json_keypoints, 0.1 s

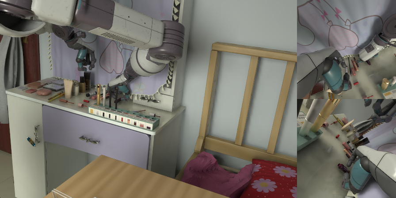R 799 -7 13, 34 4 -94, -4 100 2, 14, tips 24 34 133, 26 83 135, 9 54 93. L 676 110 168, 1 -13 -99, -99 -15 1, 14, tips 24 -34 133, 26 -83 136, 9 -54 93. Base. Camera -440 -879 551, 82 46 -33, 51 -86 8
{"right": {"points": [758.6, -11.3, 126.0, 799.7, -24.0, 12.8, 798.4, 9.8, 13.6], "thumb": [24.2, 34.1, 132.9], "index": [25.9, 82.7, 135.2], "middle": [8.6, 54.2, 92.9]}, "left": {"points": [674.2, 125.4, 286.6, 658.6, 107.7, 167.7, 692.5, 112.7, 167.5], "thumb": [23.8, -33.9, 133.2], "index": [25.6, -82.7, 135.5], "middle": [8.9, -54.4, 92.8]}, "base": [0.0, 0.0, 0.000]}

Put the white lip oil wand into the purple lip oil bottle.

{"right": {"points": [758.5, -11.3, 120.0, 799.8, -24.3, 6.8, 798.4, 10.1, 7.6], "thumb": [24.1, 34.1, 132.9], "index": [25.8, 82.8, 135.3], "middle": [8.6, 54.2, 93.5]}, "left": {"points": [674.2, 125.4, 286.6, 658.6, 107.7, 167.7, 692.7, 112.7, 167.4], "thumb": [23.9, -34.2, 133.5], "index": [25.1, -83.0, 135.7], "middle": [8.9, -54.5, 92.9]}, "base": [0.1, 0.0, 0.000]}
